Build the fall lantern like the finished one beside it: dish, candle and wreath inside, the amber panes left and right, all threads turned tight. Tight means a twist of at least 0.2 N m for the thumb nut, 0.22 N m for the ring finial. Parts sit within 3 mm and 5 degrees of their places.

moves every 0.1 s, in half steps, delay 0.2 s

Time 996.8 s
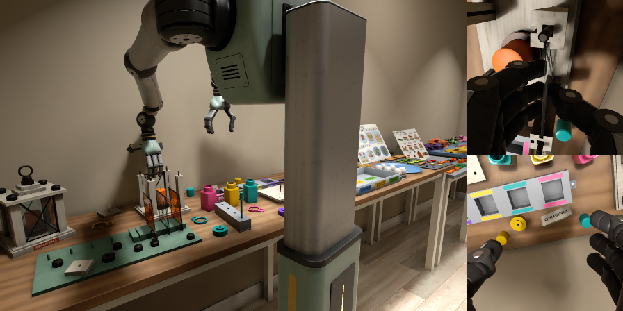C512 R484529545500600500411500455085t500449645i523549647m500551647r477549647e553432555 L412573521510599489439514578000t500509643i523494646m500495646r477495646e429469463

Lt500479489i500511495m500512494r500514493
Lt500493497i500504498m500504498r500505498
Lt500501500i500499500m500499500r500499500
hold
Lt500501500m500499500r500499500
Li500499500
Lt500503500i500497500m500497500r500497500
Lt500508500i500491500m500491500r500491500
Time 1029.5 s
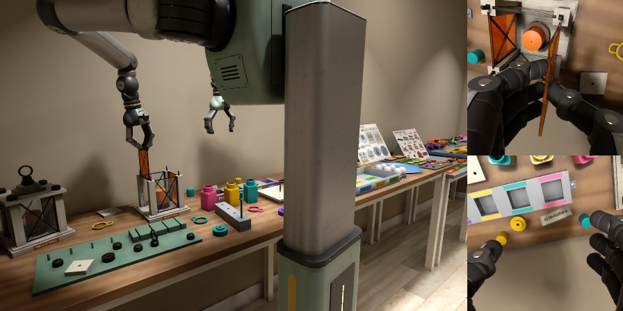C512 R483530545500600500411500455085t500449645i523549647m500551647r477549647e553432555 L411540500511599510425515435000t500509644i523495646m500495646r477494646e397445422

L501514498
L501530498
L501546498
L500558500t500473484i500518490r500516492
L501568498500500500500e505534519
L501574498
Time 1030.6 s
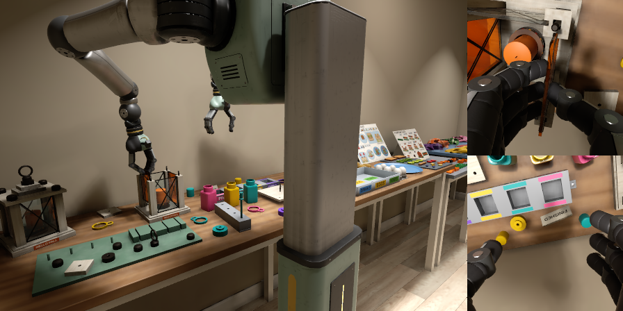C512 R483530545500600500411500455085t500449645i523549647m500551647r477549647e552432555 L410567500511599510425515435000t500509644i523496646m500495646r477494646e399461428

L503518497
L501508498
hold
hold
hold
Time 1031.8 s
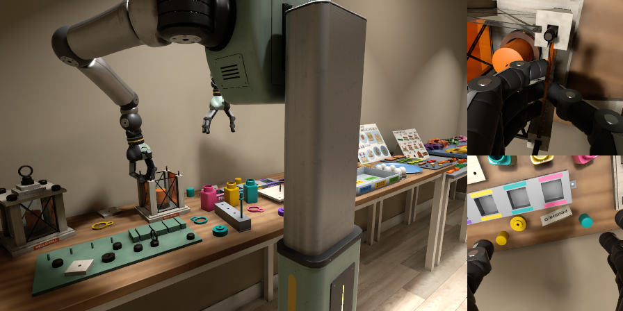C512 R484530545500600500411500455117t500433647i523584641m500568648r477585641e552432555 L410572500511599510425515435000t500509644i523496646m500495646r477494646e399464428

Rt500495499
Rr500502498
R512504499500492500500t500505500m500496500 Lt500486493i500510496m500507497r500509496
R533518502501478502500t500510500m500492500 Lt500499500i500501500m500501500r500501500
R559532503499460502500t500511500m500490500 Lt500501500i500499500m500499500r500499500
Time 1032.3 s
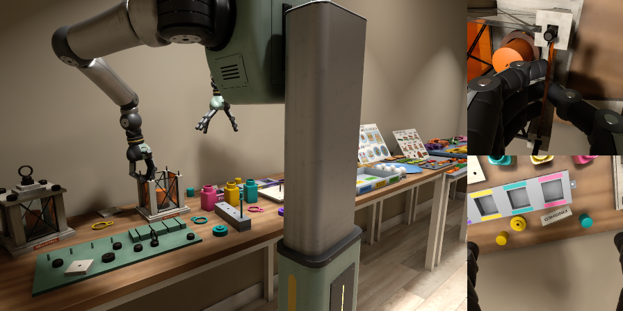C512 R484530545500600500411500454126t500424645i523602629m500574647r477602629e553432555 L410572500511599510425515435000t500509644i523495646m500495646r477494646e399464428

R582546505497444503500t500510499m500489500
R595554508497434503500t500508500m500489500 L502502499t500500499i500499499m500499499r500499499
R601558507497430503500t500507500m500489500 Lt500501500
R599556505497428503500t500506500m500489500 L501488498t500505500i500495500m500495500r500495500
R601558507498428501500t500506500m500489500e587548494 L501468498t500509500i500488500m500490500r500490500
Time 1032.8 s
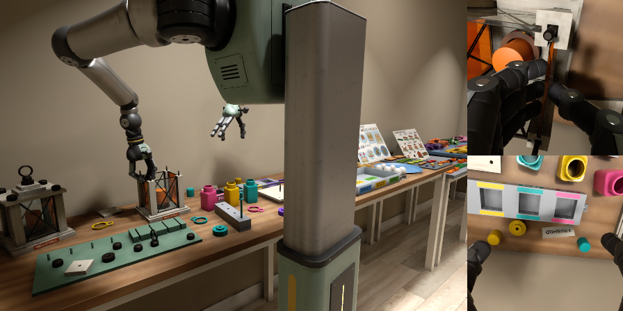C512 R503541547499600498441497419102t500439645i523603629m500558647r477603629e573440557 L410572500511599510425515435001t500511644i523493646m500493646r477492646e399464428

R599556505498428501500t500506499m500489500e584552488 L497446495t500509501i500490501m500491501r500491501e495466495
R599556505496428501500t500507499m500489500e582550483 L488434485t500505501m500494501r500495501
R601558507496428501500t500508500m500488500e579544477 L468430471499500502500t500501501i500498500
R599558505498428499500t500508500m500488500e568546476 L448438452497500505500
R592558505498430499500t500509500m500488500 L434446439495500505500
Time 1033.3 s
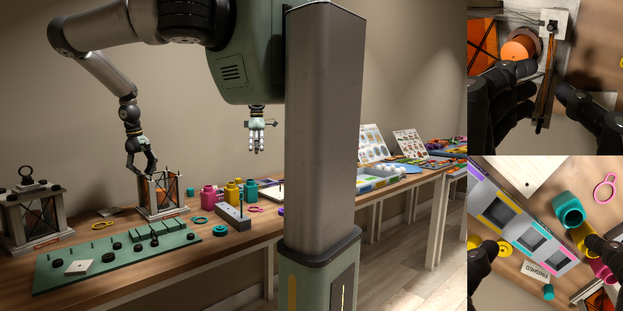C512 R530557549500600494504494400078t500447645i523603629m500542647r477603629e598452553 L408561499511599510425515435018t500519645i523483647m500484646r477483647e397455423

R584560505498432499500t500509500m500488500 L427450434495500503500
R565568504499446498500t500509500m500489500e523528486 L423448433495500505500
R537576501500472500500t500509500m500494500e499532498 L425448433495500505500e495460456
R516570500t500510500m500496500e484528508 L427448434493500506500e496464462
R504556499t500511500e476522510 L428448436493500506500e498470461
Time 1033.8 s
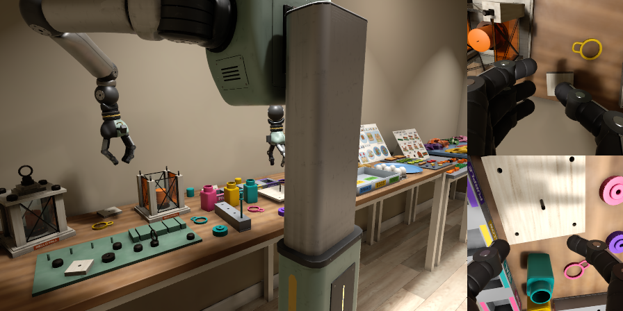C512 R551575551506600492557491418050t500458645i523603629m500526647r477603629e607462548 L390546483506600506425509435018t500519645i523483646m500483647r477483647e393445408

R499536498t500512500 L428450438495500505500e499476465
Rt500503499i500500501m500494498 L432452439495500505500e502474467
Rt500512496i500496504m500479492r500496504 L445460448497500505500
Rt500503500i500500501m500501500r500500501 L458468459497500505500
Rt500502500m500502501 L475480476
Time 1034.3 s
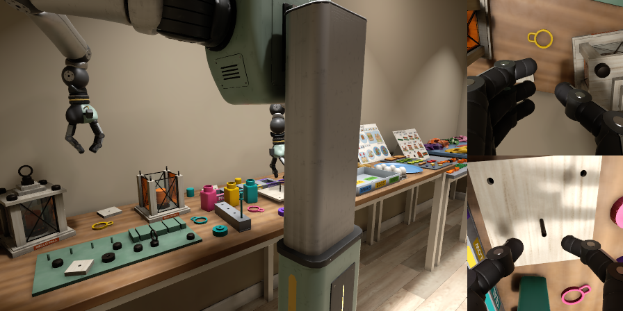C512 R552585551505600492558491419033t500470645i523603629m500521646r477603629e605465549 L371533467501600502424502435018t500519645i523483646m500483647r477483647e393438397

Rt500501502m500511504 L491490490
R500500500t500501501r500501499
Ri500502498
Rt500501500m500502500
R501508496r500502498
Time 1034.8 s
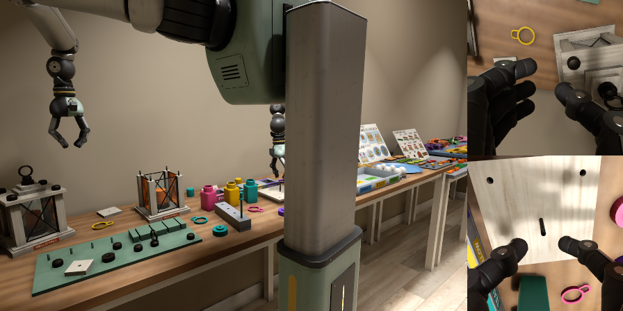C512 R552585551505600492558491419030t500475645i523601631m500522647r477601631e605465549 L366530462500600501424500435018t500519645i523483646m500483647r477483647e393437396

R501524496
R501538498
R499544498
R499544498
R499540498
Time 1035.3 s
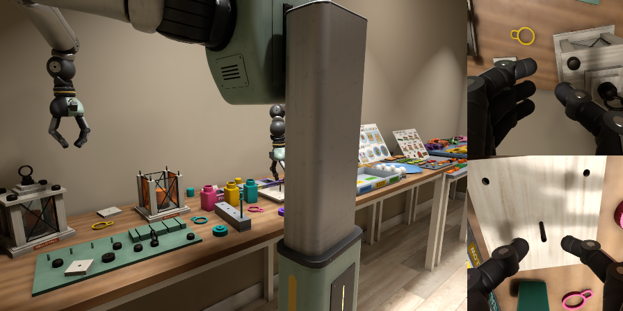C512 R552591551505600492558490419031t500475645i523601631m500523646r477601631e601468551 L366530462499600501424500435018t500519645i523483646m500483647r477483647e393437396

R501526498
R501510496
hold
hold
hold
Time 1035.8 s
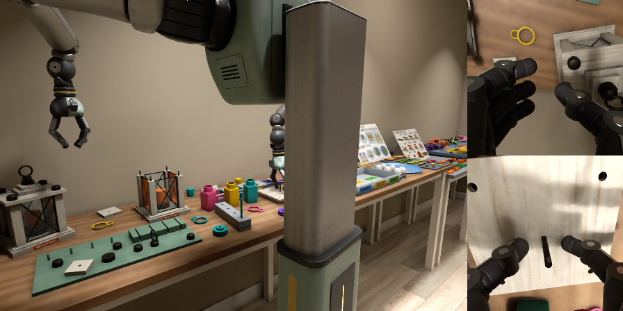C512 R552599550505600492558491419031t500475645i523601631m500523646r477601631e598471551 L366530462499600501424500435018t500519645i523483646m500483647r477483647e393437396

Rt500504500i500502498m500497500r500502498
Rt500506500m500495500
hold
Rt500505500m500495500
Rt500505500m500495500
Rt500505500m500495500
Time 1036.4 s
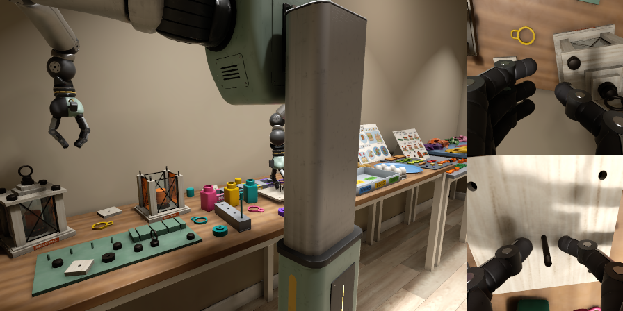C512 R552599550505600492558491419022t500480645i523600631m500519646r477600631e598471551 L366530462500600501424500435018t500519645i523483646m500483647r477483647e393437396

Rt500505500m500495500
Rt500505500m500495500
Rt500505500m500495500
Rt500505500m500495500
Rt500505500m500495500
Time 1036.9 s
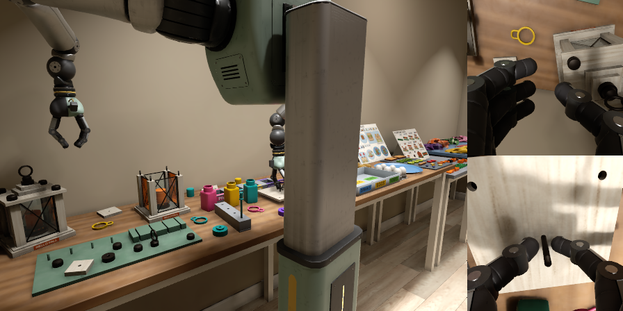C512 R552599550505600492558491419008t500486645i523600631m500512647r477600631e598471551 L366530462500600501424500435018t500519645i523483646m500483647r477483647e393437396

Rt500503500m500498500
Rt500503498i500502498m500495497r500502498
Rt500506497i500499501m500490495r500499501
Rt500508495i500495504m500487493r500495504
Rt500508496i500493506r500493505
R499488498t500509496i500493506m500487494r500493506
R499470496i500493505r500493505
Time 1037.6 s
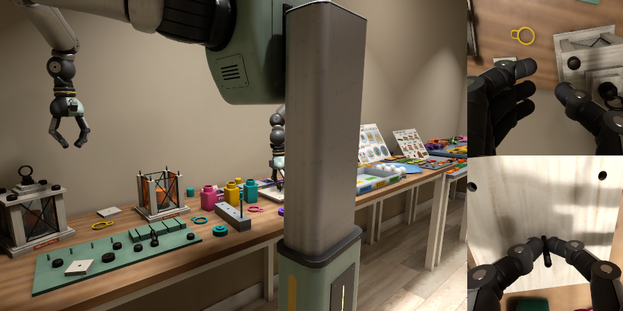C512 R552599550505600492558491419001t500490644i523596635m500508646r477596635e598471551 L366530462499600501424500435018t500519645i523483646m500483647r477483647e393437396

R494452491r500493504
R488438485m500486494r500493504
R486426485r500495503
R494416491r500494503
R492406494
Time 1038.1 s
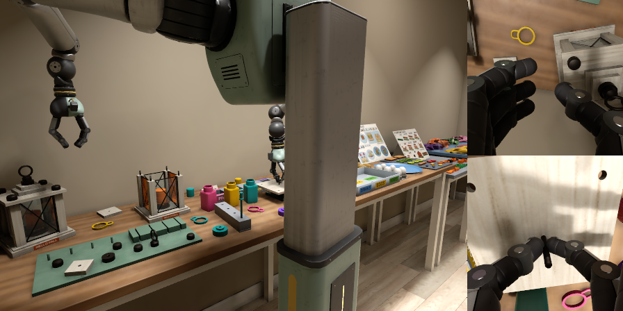C512 R550588549505600493558491419001t500490644i523586642m500508646r477586641e602467550 L366530462499600501424500435018t500519645i523483646m500483647r477483647e393437396

R483396492e512464497
R456410489r500496502e473470515
R419444482e429488535
R390470475499498498500e387494550
R379482472
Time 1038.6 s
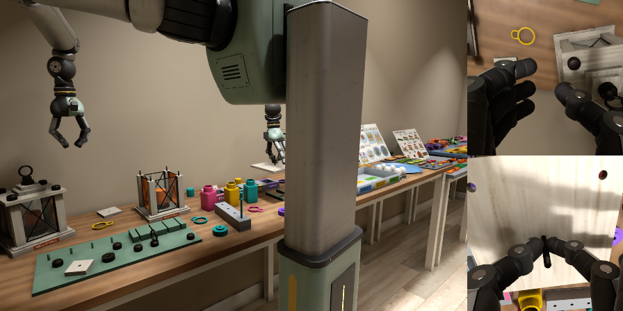C512 R540564546505600493558491419001t500490644i523586642m500508646r477580644e602459551 L367529462499600501424500435018t500519645i523483646m500483647r477483647e393437396

R379484472500496500500
R383484471
R385484472500498500500
R385484470500498500500e369482505
R385484472e370472493
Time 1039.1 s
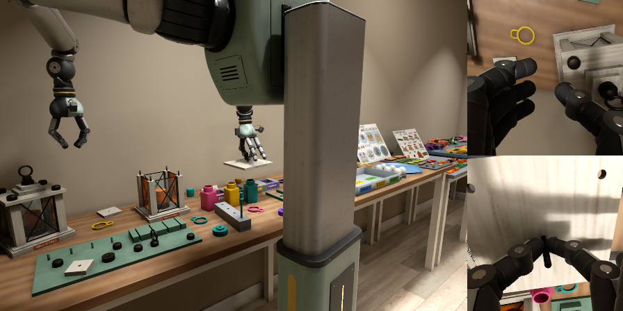C512 R507560539506600493560491420001t500490644i523586642m500508646r477579645e568458559 L366530462500600501424500435018t500519645i523483646m500483647r477483647e393437396

R384484474501496502500e380482484
R384484474e386492476
R384484474e386494466
R384484474501498502500e383482454
R383486473501496502500e382482444
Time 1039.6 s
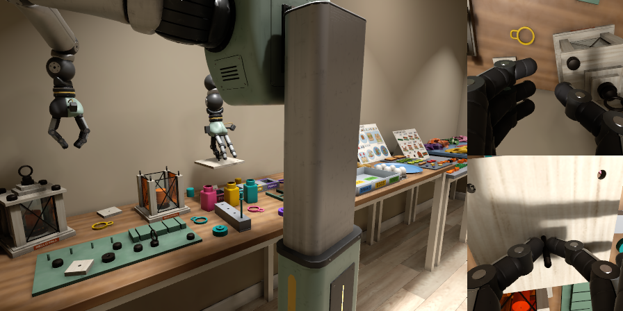C512 R475556532506600493561490421000t500490644i523586642m500508646r477579645e536453554 L366530462500600501424500435018t500519645i523483646m500483647r477483647e393437395

R388490475
R394494476501498502500
R414498479
R445500487501498502500
R472500495
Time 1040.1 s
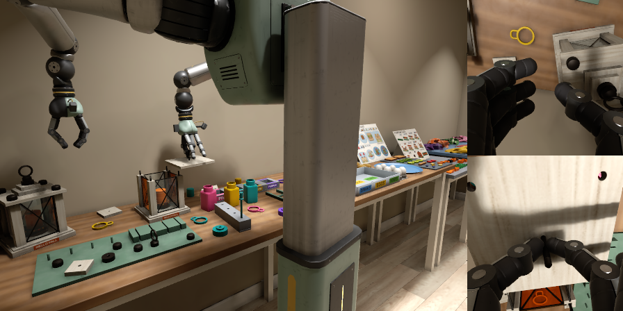C512 R446555525507600493563490423000t500490644i523586642m500508646r477579645e509452539 L366530462500600501424500435018t500519645i523483646m500483647r477483647e393437395

R489498497
R498498499
hold
R502498499
hold
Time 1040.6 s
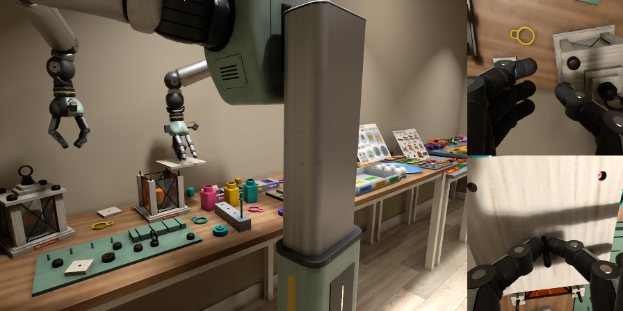C512 R441555524506600493564491423000t500490644i523586642m500508646r477579645e505453536 L366530462499600501424500435018t500519645i523483646m500483647r477483647e393437395

hold
hold
hold
R507498502
R507498502
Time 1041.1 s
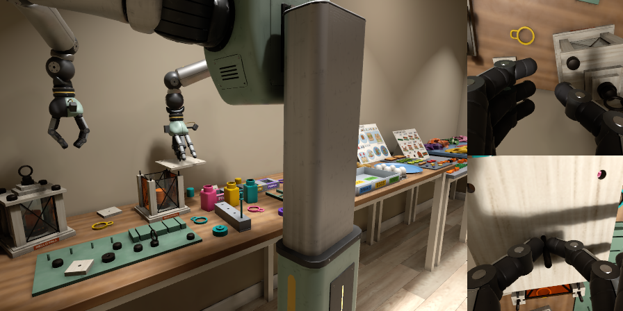C512 R441555524506600493564491423000t500490644i523586642m500508646r477579645e505453536 L366530462500600501424500435018t500519645i523483646m500483647r477483647e393437395

R506498500
hold
hold
R491498488
R477500475
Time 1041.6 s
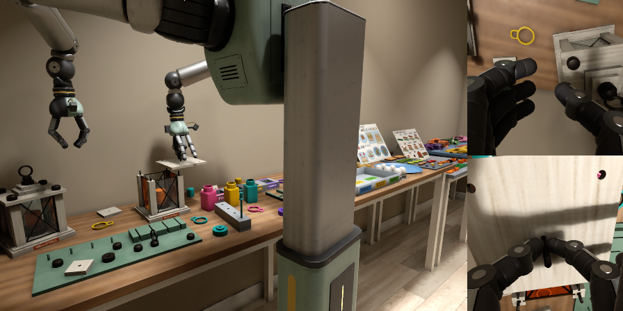C512 R441555524506600493563491423000t500490644i523586642m500508646r477579645e506453536 L366530462500600501424500435018t500519645i523483646m500483647r477483647e393437395

R469502467498500501500
R466502465
R467502467499502502500
R465502468
R467502469
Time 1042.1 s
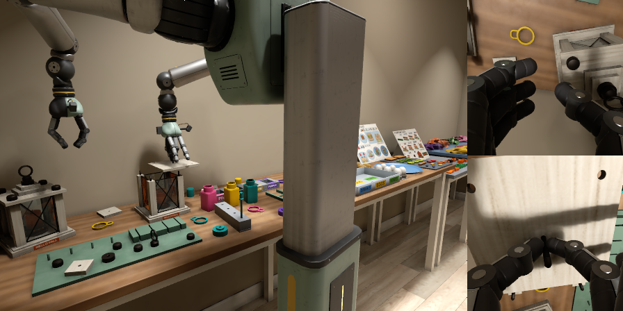C512 R432556517506600492563490423000t500490644i523586642m500508646r477579645e498456528 L366530462500600501424500435018t500519645i523483646m500483647r477483647e393437395

R467502467499500502500
R472502470
R477502475
R488502487
R499502496
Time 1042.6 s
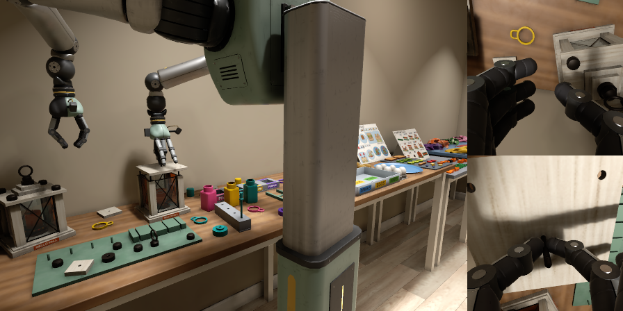C512 R423558509505599491563490423000t500490644i523587642m500508646r477579645e490459518 L366530462500600501424500435018t500519645i523483646m500483647r477483647e393437396

R506504500
R506506500
R506508500
R504506499
R504502499
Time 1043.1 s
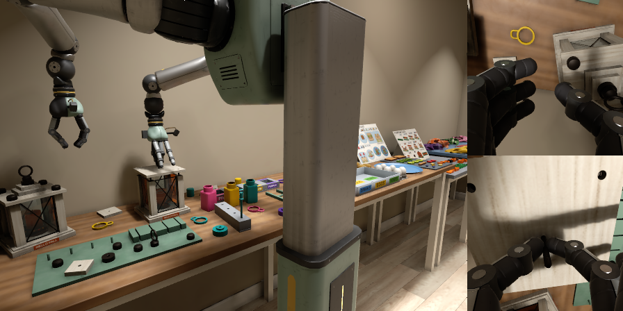C512 R423560508504599491563490423000t500490644i523587642m500508646r477579645e490460517 L366530462500600501424500435018t500519645i523483646m500483647r477483647e393437396

hold
hold
hold
R506504500
R506512500
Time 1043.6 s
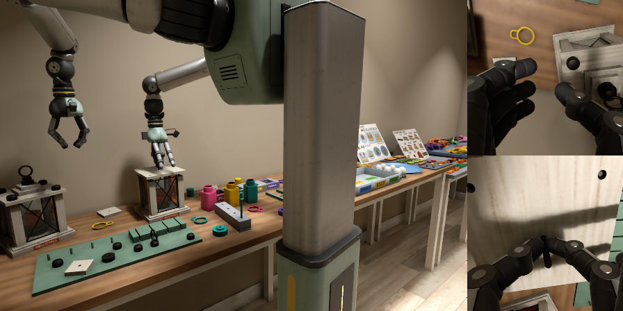C512 R422560508504599491563490423000t500490644i523587642m500508646r477579645e489460516 L366530462500600501424500435018t500519645i523483646m500483647r477483647e393437396

R506516498
R504512499
hold
R506500498
hold
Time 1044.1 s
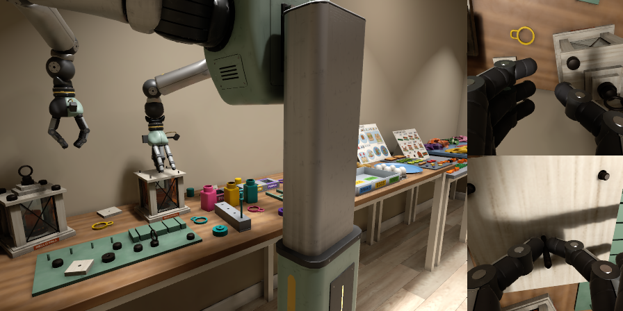C512 R422564508504599491563490423000t500490644i523587641m500508646r477579645e489463516 L366530462500600501424500435018t500519645i523483646m500483647r477483647e393437396

hold
Rt500507497i500501499m500490496r500499500 L526512497500510500500t500501500i500498500m500498500r500498500
Rt500502499i500501500m500496499 L552530493500522500500t500505500i500495500m500495500r500495500
Rt500499500m500501500r500501500 L577546486500534500500t500508500i500492500m500492500r500492500
Ri500501499r500501500 L593552484500542500500t500508500i500492500m500492500r500492500
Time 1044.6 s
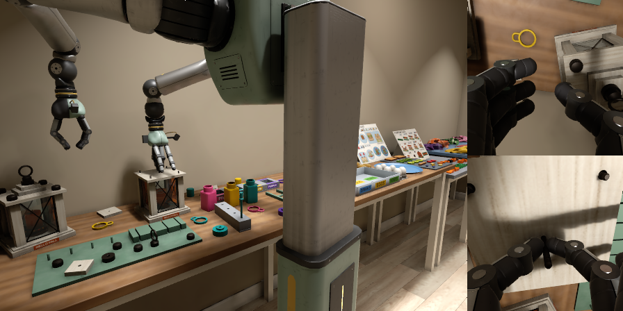C512 R423564508504599491563490423001t500490644i523586642m500509646r477578645e489463516 L371533461500600501419500441020t500519645i523482646m500482647r477482647e393438394

Rt500499500 L603558483500546500500
R504496499t500499500m500501500 L603560483500546500500e497518503
R504474499t500497500m500503500 L603562483500546500500
R507450502t500492500i500506496m500508500r500508496 L603562483500546500500e494540510
R521432509t500489500i500511493m500510500r500514492 L603562482500546500500e494550516
